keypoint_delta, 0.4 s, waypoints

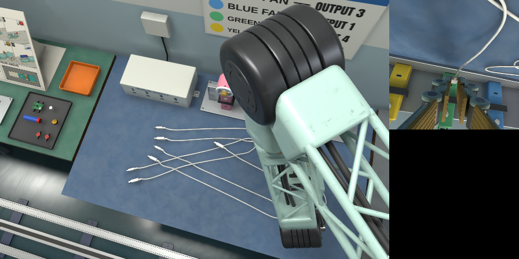R 219 994 315, 14 57 81, -99 1 16, 11. Base. Camera 1060, -8 94 34, 100 9 0

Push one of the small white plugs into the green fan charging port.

R496503511511500495522501498 B500500500
